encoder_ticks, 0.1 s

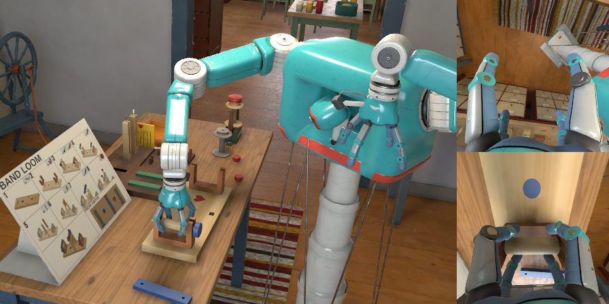R joints 76 34 -91 68 92 -66 -28, 529 -165 82, -1 1 -100, 23 97 0, 58, tips 0 -36 123, 35 0 123, 0 36 123, -35 0 123. L joints 96 75 -60 118 -62 103 -21, 349 270 434, 0 0 -100, 0 -100 0, 126, tips 0 73 123, 73 0 123, 0 -73 123, -73 0 123. Torso joints 547. Base. Camera 1258 755 915, -63 -63 -46, -73 68 6
2912,2438,1009,2827,3094,1294,1728,58,0,-36,123,35,0,123,0,36,123,-35,0,123,3140,2899,1367,3392,1339,3222,1812,126,0,73,123,73,0,123,0,-73,123,-73,0,123,547,0,0,2048

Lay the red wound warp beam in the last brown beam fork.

2912,2438,1009,2828,3094,1295,1728,68,0,-41,122,41,0,123,0,41,123,-41,0,123,3140,2899,1367,3392,1339,3222,1812,126,0,73,123,73,0,123,0,-73,123,-73,0,123,547,0,0,2048
